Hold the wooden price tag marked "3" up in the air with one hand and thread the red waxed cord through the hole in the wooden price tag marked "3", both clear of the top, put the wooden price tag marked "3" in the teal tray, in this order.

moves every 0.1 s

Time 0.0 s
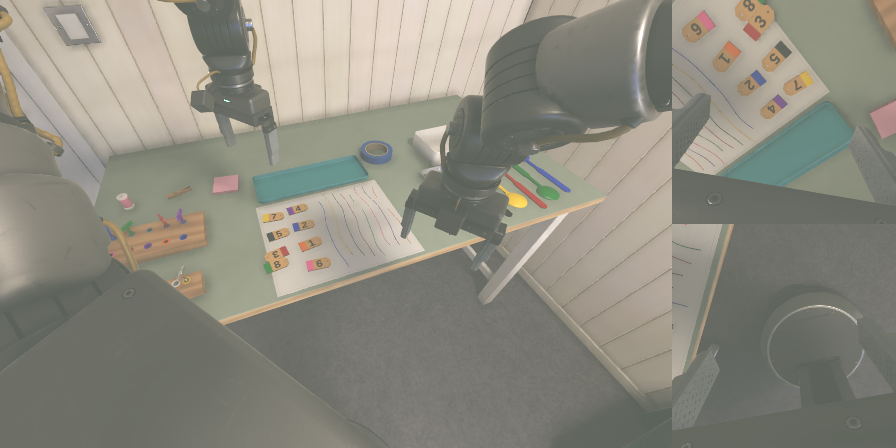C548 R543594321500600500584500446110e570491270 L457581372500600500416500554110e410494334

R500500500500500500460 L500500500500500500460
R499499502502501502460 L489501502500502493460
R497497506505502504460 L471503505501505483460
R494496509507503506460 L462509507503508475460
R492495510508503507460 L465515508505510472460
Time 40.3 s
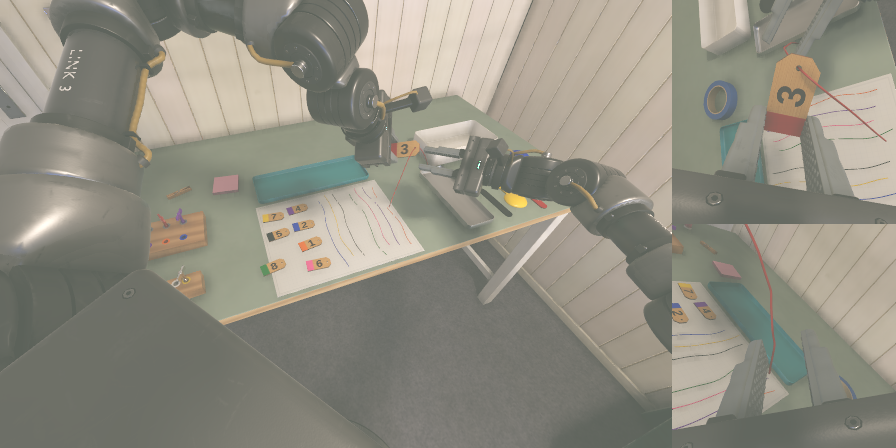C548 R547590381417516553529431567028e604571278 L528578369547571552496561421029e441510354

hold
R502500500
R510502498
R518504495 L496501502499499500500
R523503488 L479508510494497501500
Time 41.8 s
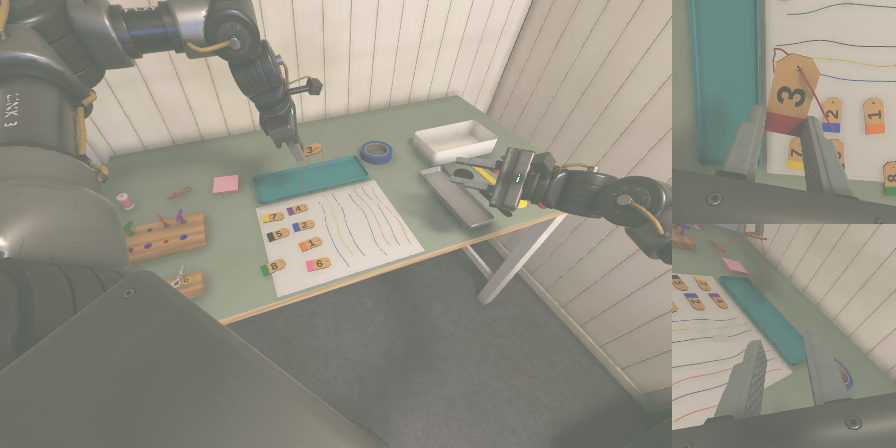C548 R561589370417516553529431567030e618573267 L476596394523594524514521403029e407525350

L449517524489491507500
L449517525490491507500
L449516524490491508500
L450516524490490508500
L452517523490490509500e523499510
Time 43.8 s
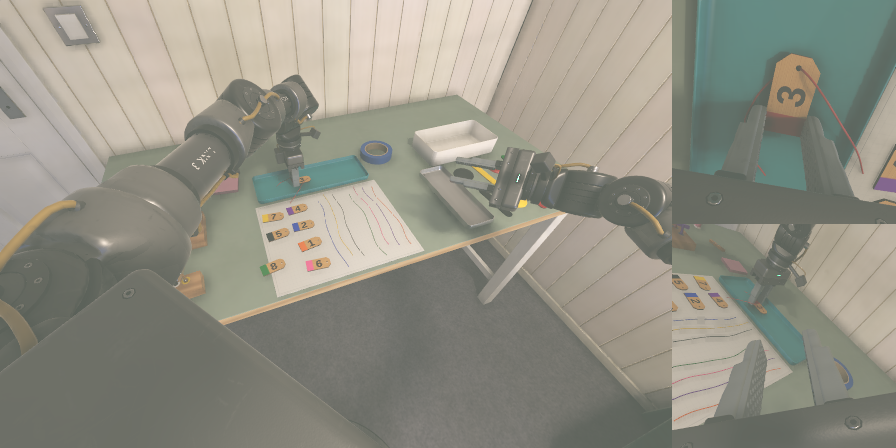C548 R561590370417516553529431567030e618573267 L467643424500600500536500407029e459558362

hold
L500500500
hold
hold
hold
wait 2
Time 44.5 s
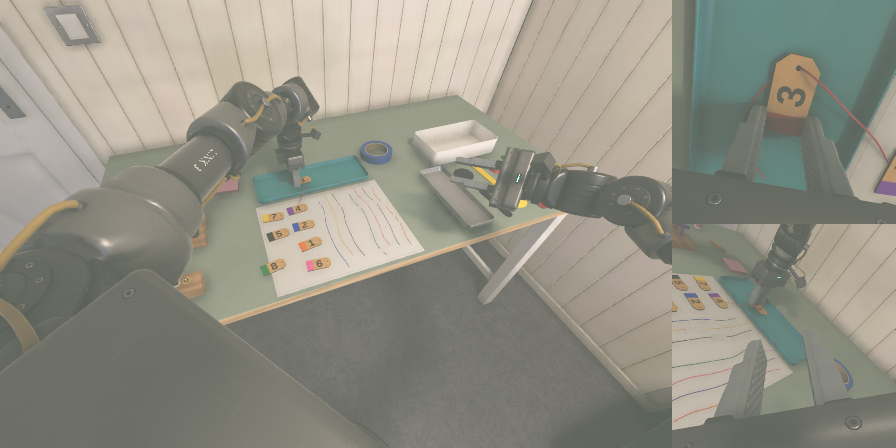C548 R561589370417516553529431567030e618573267 L467644424500600500536500407029e460559362

L500499500500500500515
hold
hold
hold
L500498500
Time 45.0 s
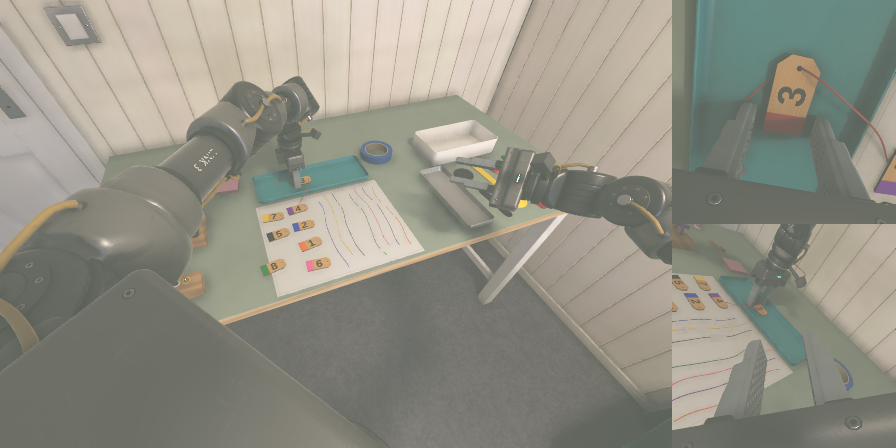C548 R561589370417516553529431567030e618573267 L467643424500600500536500407044e460559362

L500488499
L500478499501500499500
L500471497502500495500
L501469495503500492500
L501467494504500488500
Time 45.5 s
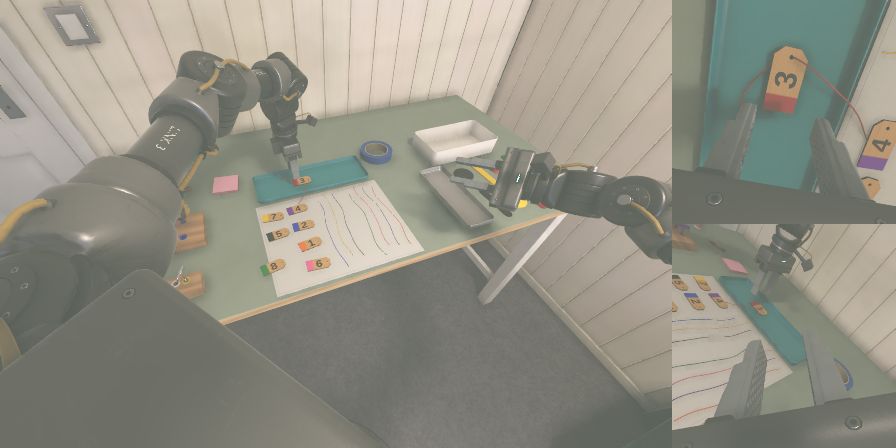C548 R561589370417516553529431567030e618573267 L467632423507600503536501407044e448548363

L502466493505500486500
L503466492505500485500
L503469492505500486500
L502480495503500491500
L501492498501500496500
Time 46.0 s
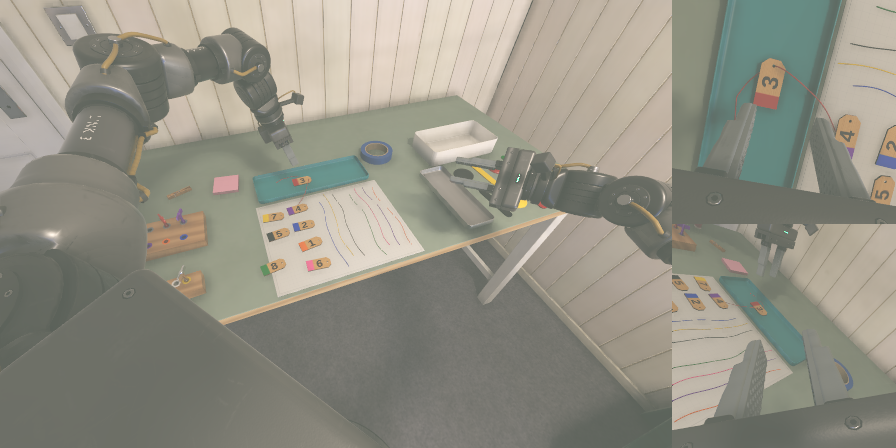C548 R561589370417516553529431567030e618573267 L468618420527596511536501407044e422540359

hold
hold
hold
hold
hold
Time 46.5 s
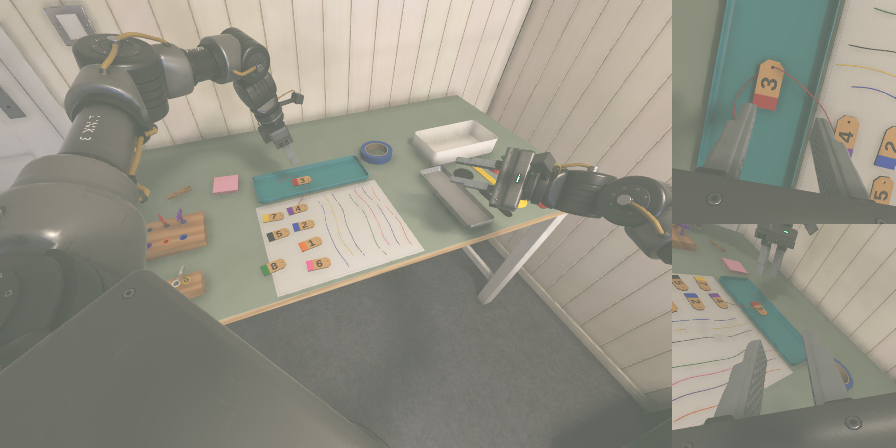C548 R561589370417516553529431567030e618573267 L468618420528595511536500407044e421540359

L499501500
hold
hold
hold
hold
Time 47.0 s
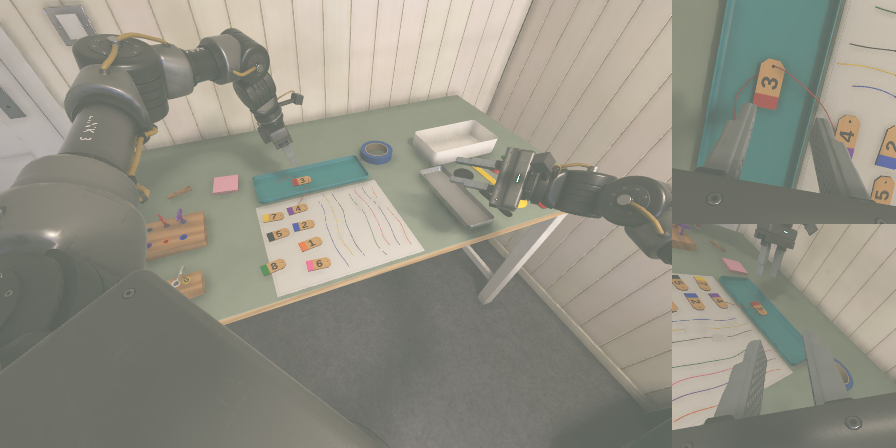C548 R561589370417516553529431567030e618573267 L468618420528596511536500407044e421541358

hold
hold
hold
hold
hold
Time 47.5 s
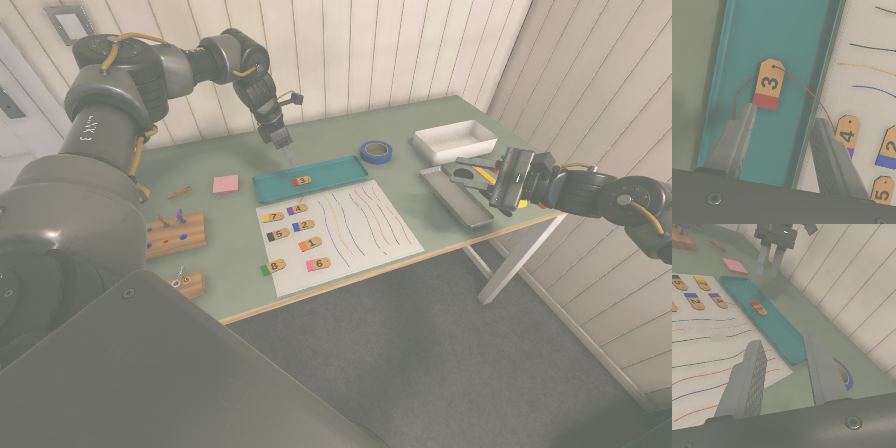C548 R561589370417516553529431567030e618573267 L468618420528596511536500407044e421541358

done
